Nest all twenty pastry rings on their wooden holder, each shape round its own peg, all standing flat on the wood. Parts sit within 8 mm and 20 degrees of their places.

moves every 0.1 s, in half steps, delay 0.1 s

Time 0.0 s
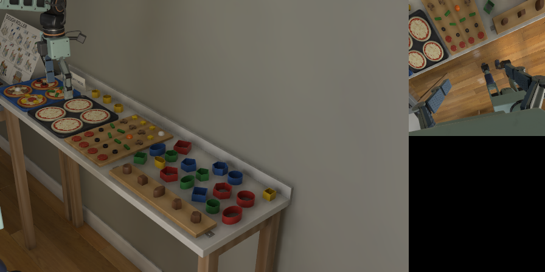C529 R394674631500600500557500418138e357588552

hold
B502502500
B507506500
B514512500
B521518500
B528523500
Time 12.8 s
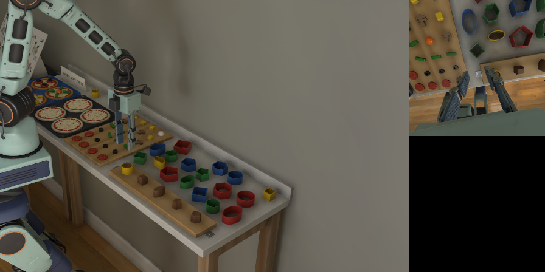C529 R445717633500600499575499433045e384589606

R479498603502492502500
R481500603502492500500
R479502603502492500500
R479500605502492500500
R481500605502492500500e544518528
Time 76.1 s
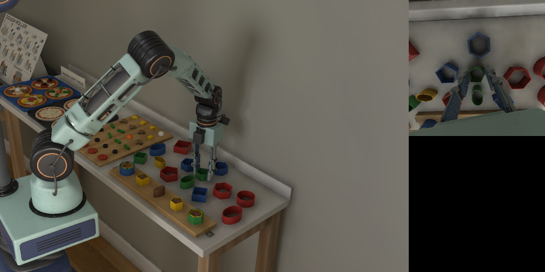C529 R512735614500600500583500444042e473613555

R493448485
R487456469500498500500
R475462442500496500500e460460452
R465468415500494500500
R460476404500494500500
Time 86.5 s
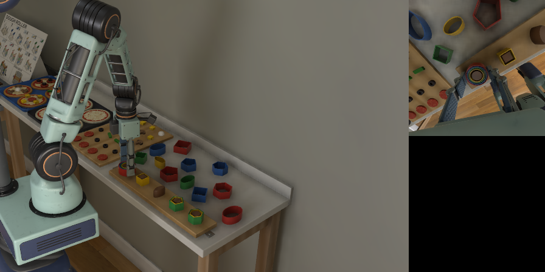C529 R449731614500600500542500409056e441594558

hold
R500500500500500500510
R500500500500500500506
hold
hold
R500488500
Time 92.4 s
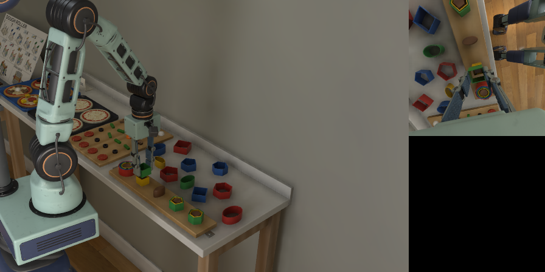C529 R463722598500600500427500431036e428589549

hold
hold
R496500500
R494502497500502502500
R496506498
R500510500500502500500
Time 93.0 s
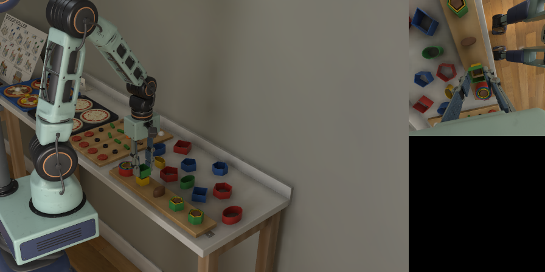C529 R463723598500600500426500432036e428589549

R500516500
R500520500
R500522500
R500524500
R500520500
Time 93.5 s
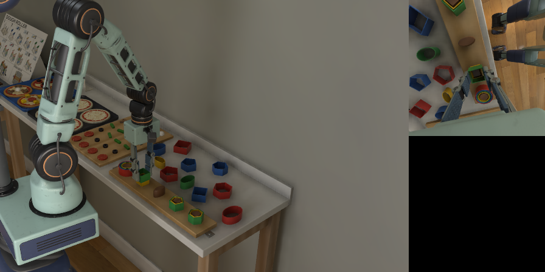C529 R463727598500600500426500433036e432590551

R500514500
hold
hold
hold
R500500500500500500510
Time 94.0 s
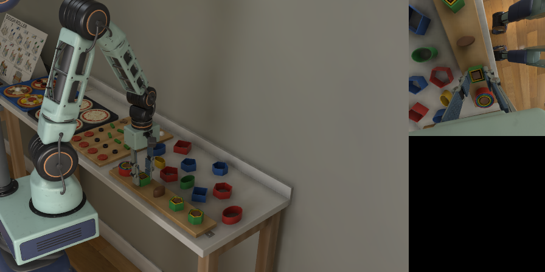C529 R463731598500600500426500433036e435591553

R500500500500500500506
hold
hold
R500488500
R500466500
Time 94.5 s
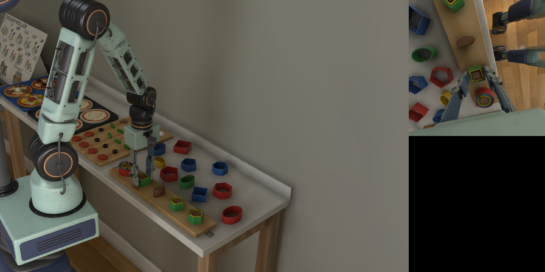C529 R463730598500600500426500433042e434591553

R501458508
R506470521
R516484542500500502497
R524490564
R529494581500502500500
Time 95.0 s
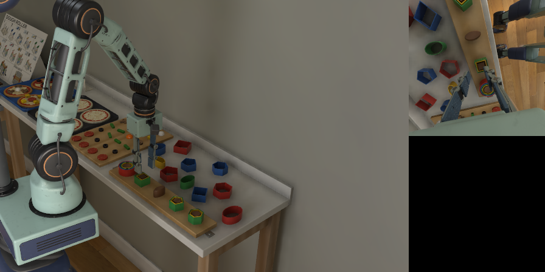C529 R465722605499600500426500433039e431590551

R530498587
R529504583e550528543
R527512579
R522516564
R512516541502502498500
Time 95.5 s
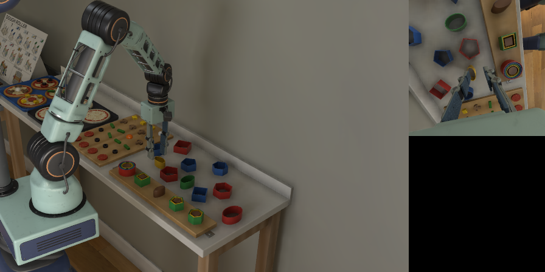C529 R473724627499600499425499434039e445597564

R508510519502502498500
R503504506
hold
hold
R498512500500498500500
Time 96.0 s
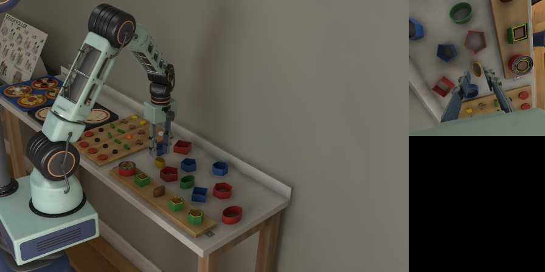C529 R475725631500600500425500434039e448600568

R500528498500496500500
R500536498
R500534500
R500526500
R500518500
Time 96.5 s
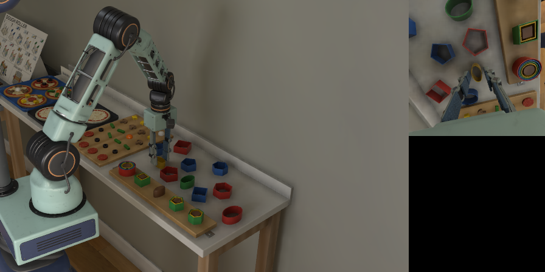C529 R475733631500600500426500433039e450603571

R498510500
hold
hold
R502500500500500500484
hold
hold
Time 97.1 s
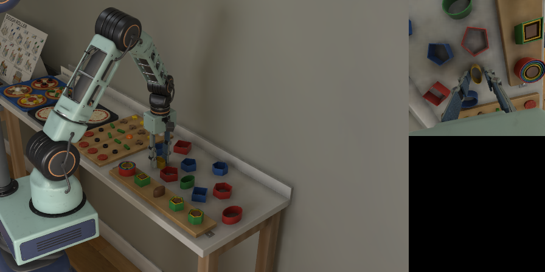C529 R474735631500600500426500433039e451604572

hold
hold
hold
R500500500500500500494
hold
hold
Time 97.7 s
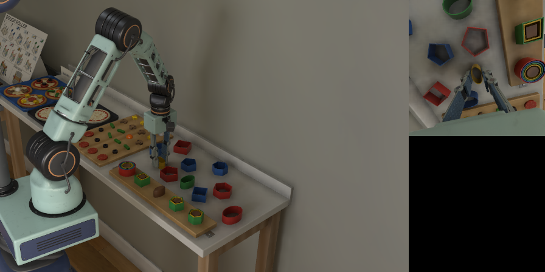C529 R475735631500600500426500433027e451604572

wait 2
R500476500
R500454498500498500500
R499448492500490500500
R499456486500478500500
R502464474500470500500
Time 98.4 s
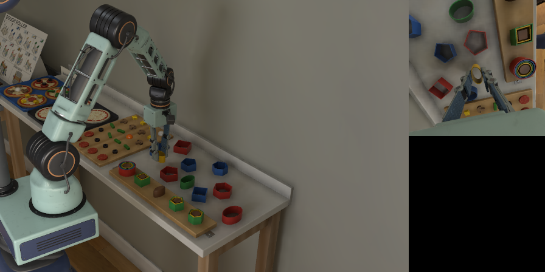C529 R474727630500600500428500431027e448600568

R503468464500466502500
R504476460500464500500
R504484458500462500500e491486463
R502490458500462500500e495488467
R504496458498464500500e492490473
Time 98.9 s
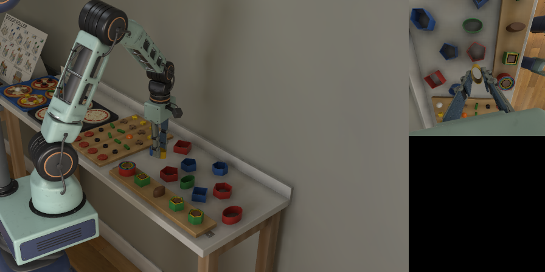C529 R475719621500600501454501411027e444595558

R502500460498464500500
R502502460500464500500
R504500458500464500500
R504500458498464500500
R502500460498464500500
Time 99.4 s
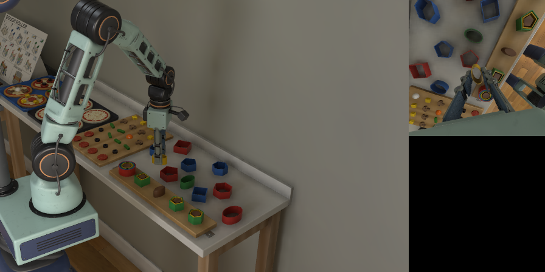C529 R476719609500600501488501401027e441592551

R502500458500462500500
R502500458500462500500
R504500458500464500500
R504500458498464500500
R502500458498464500500
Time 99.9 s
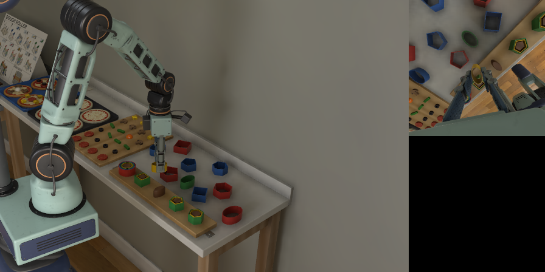C529 R476719598500600500523500403027e436590546

R502500460500462500500
R504502460500462500500
R504508460498464500500
R503514464498466500500
R502516474500470500500
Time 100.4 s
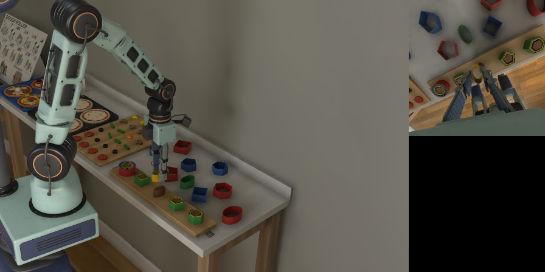C529 R477720586500600500555500417027e432589542

R499514486500478500500
R499508494500488500500
hold
hold
hold
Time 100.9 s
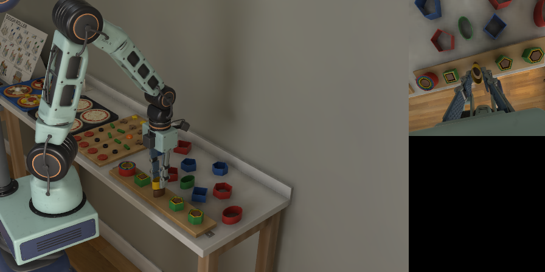C529 R477723582500600500569500427027e433589541

R502502502500498500500
R502508504500496500500
R502516502
R500522500
R500526500
R500528500
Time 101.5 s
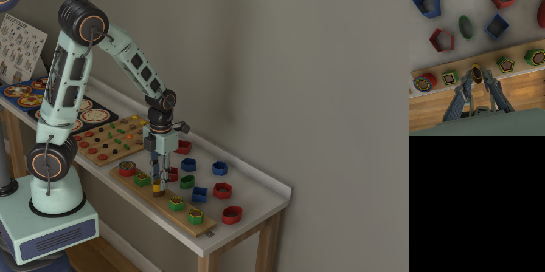C529 R478726583500600500570500428027e437590541

R500524500
R500516500
R500508500e512504497
hold
R500502500
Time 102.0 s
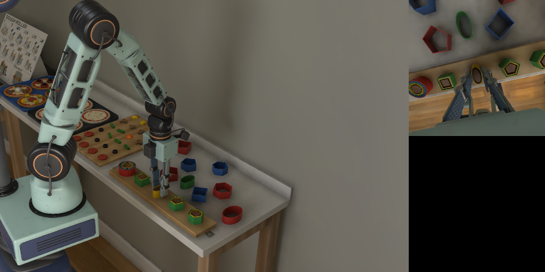C529 R478731583500600500570500428027e442592542

hold
R500502500500500500510
R500502500500500500506
hold
hold
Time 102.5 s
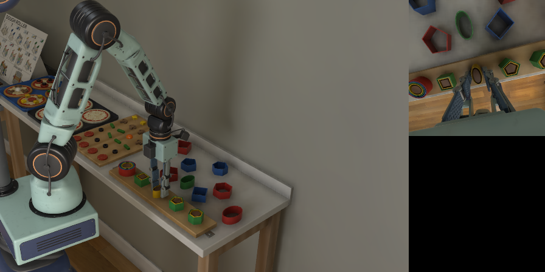C529 R478731583500600500570500428033e443592542

R500496500
R500476500
R502458502
R507458515500496500500
R515470531500490500529
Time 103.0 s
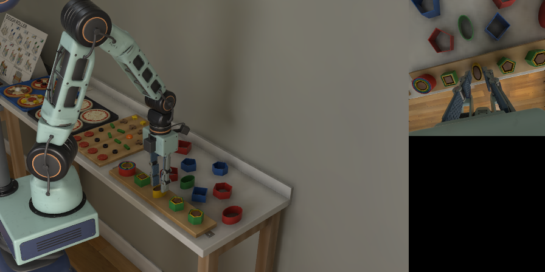C529 R478725583500600500570500429033e438590541

R529482559500488500500
R539488580500486500500
R544494590500486500500
R546498592502486500500
R544500590502486500500
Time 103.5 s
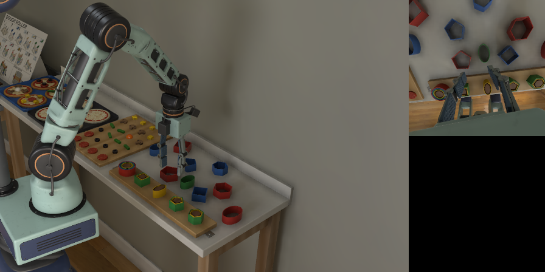C529 R487721603500600500578500438062e448594546

R544502590500484500500e567546540
R542512588500484500500
R541520582502486498500
R529520559502488498500
R515516531502492498500
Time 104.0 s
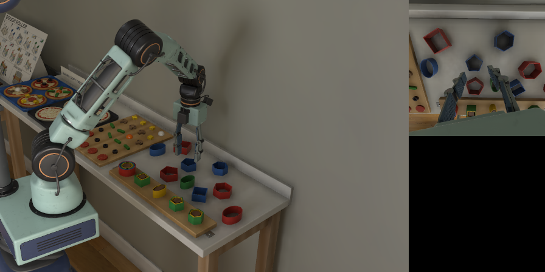C529 R499724626499600499586500450062e465607558

R507510511502496498500
R502502502
hold
hold
R500514500
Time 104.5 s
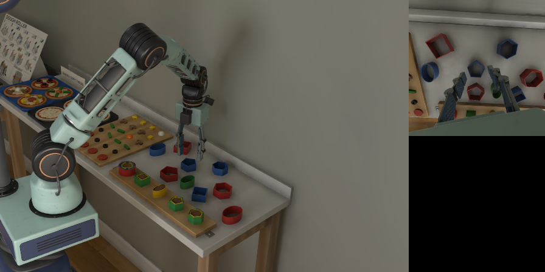C529 R500726629500600500588500452062e468610561

R500528500502502500500
R500534500
R500532500
R500526500
R500518500
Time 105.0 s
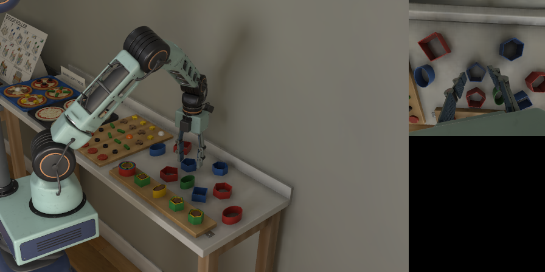C529 R500733629500600501587501451062e470613562

R500510500
hold
hold
R500500500500500500484
hold
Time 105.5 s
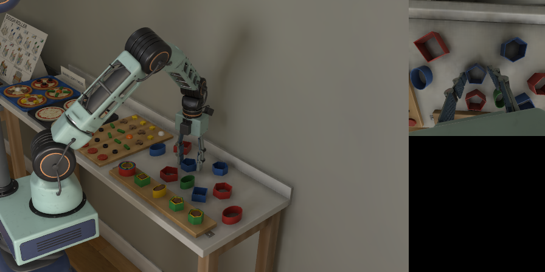C529 R500735629500600501587500451062e471614563

hold
hold
hold
R500500500500500500494
hold
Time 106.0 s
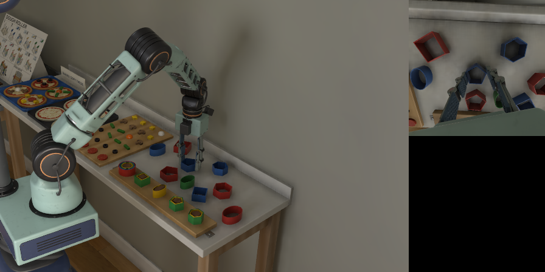C529 R500735629500600501587500451050e471614563

hold
R500476500
R500454498
R497448484
R495456465
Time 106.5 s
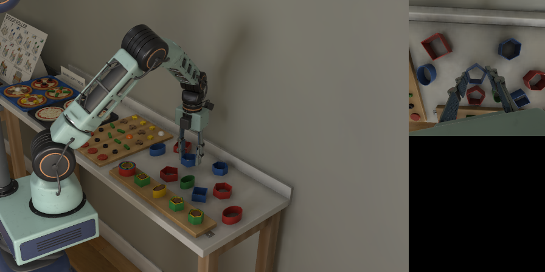C529 R500728628500600501587500452050e469611562

R492462435
R490466411
R489472399e456458436
R487480398e455462442
R487490400e452468452
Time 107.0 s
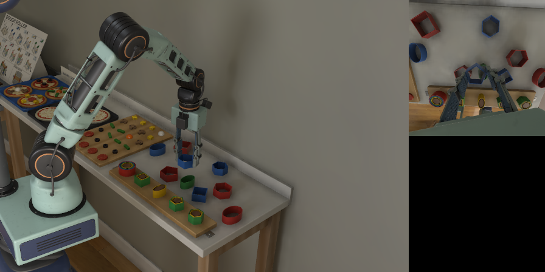C529 R498719607500600501587501451050e458600548

R487498400498500500500e449474459
R487500398
R489502399
R488510405
R490518413
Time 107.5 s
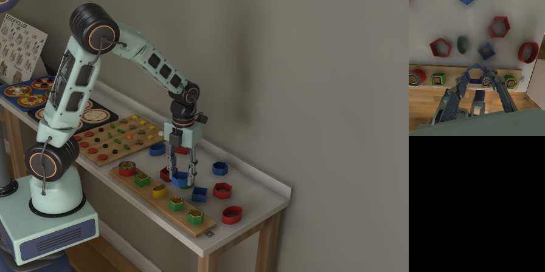C529 R494719579500600501587500451050e443592536

R492520437
R495516463
R499510486
R500502496498500500500
R500500500
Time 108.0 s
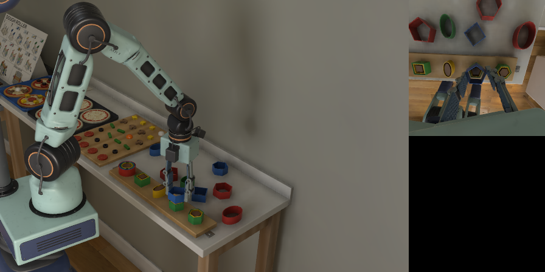C529 R492723567500600501587500451050e440591533

hold
hold
R500504502
R498508502
R498516500
R500522500
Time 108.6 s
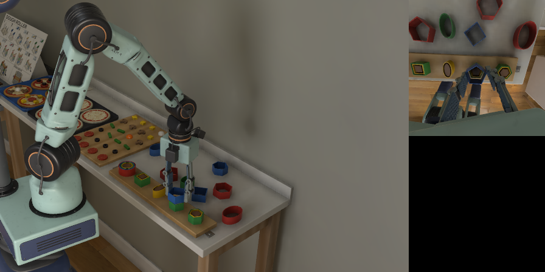C529 R492723567500600500587500451050e440591533

R502526500
R500528500
R500522500
R500514500
R500506500
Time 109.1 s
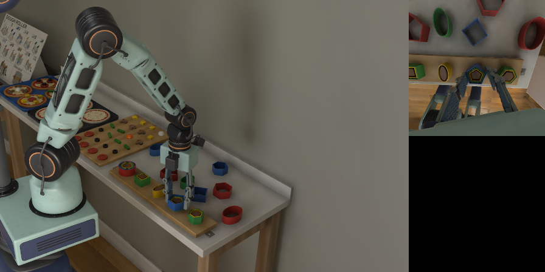C529 R492730567500600500587500451050e447593533

hold
hold
R500502500500500500510
R500502500500500500506
hold
hold
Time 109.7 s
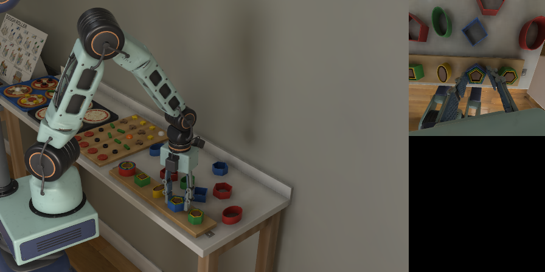C529 R492731567500600500587500451056e447594533

R500488500
R500466500
R505458507500496500500
R513472515500488500500
R529486533500480500500
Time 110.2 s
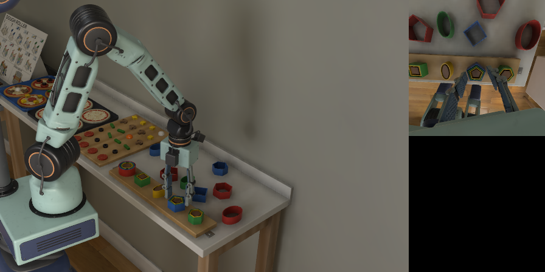C529 R493725568500600500588500452056e443592533

R548490552500474500500
R557496563500472500500e570530500
R557508563500472500500
R546514550500476500500
R527514533500482500500
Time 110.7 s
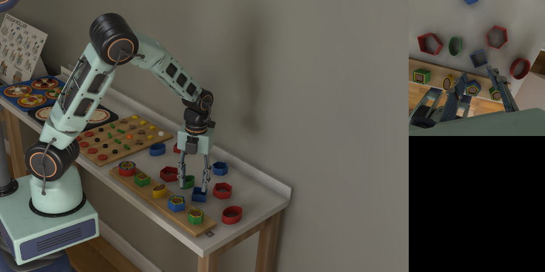C529 R505724581499600500597500474056e457598534

R513508517502488498500
R505502507502494498500
hold
hold
hold
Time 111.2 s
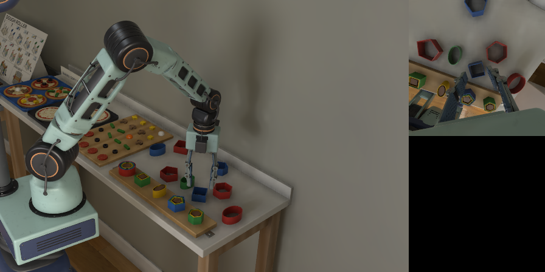C529 R509726586499600500599501484056e462602535

R498514500
R498528500
R498536500
R500534498500500498500
R500526500
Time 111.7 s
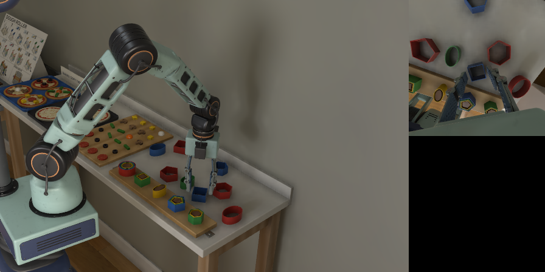C529 R509732586500600500599500484056e465603536

R500516500
R500508500
R500504500
hold
hold
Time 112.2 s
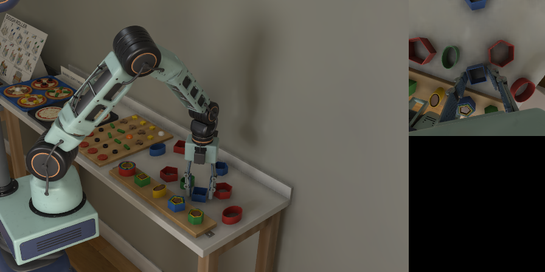C529 R509735586500600500599500484056e467605537

R500500500500500500483
hold
hold
hold
hold
hold
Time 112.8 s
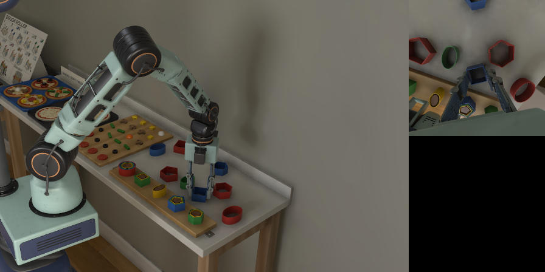C529 R509735586500600500599500484043e467605537

R500500500500500500494
hold
hold
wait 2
R500476500
R498454500500502500500
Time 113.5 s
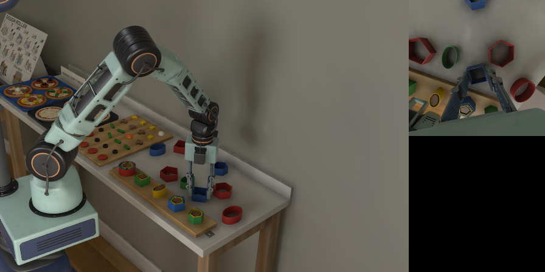C529 R509735586500600500599500484043e467605537

R486450503500510500500
R467458509500520502500
R440462517500526502500
R420468521498530500500
R410476522498534500500
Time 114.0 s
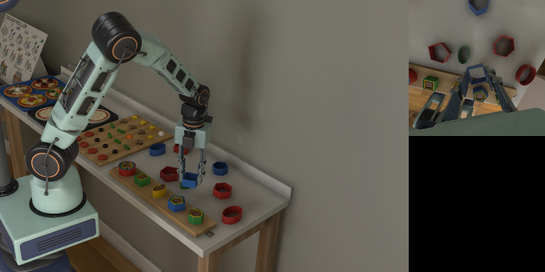C529 R499722588500600500595500468043e455597537

R407484524500534502500
R407492524502534502500
R407498524500532502500
R412508522500532502500
R420514521500532502500
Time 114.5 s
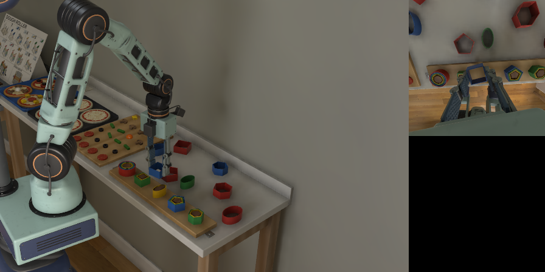C529 R474719595501600500580499440043e436590543

R442516515500528502500
R467514509502520502500
R488508503502510502500
hold
hold
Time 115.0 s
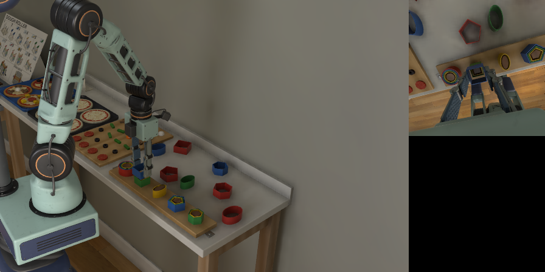C529 R463722598500600500567500426043e432589546

hold
R502504500
R502508502
R500516502
R500522500
R500526500
